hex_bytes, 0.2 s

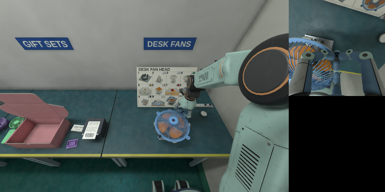R 247 579 380, 0 100 -1, 96 0 -29, 10, tips 0 -13 132, 12 7 132, -11 6 132. Base. Camera 708, 0 74 67, 100 0 0

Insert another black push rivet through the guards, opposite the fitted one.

8047F8832800800800FFF800800800800800800800800800800800800
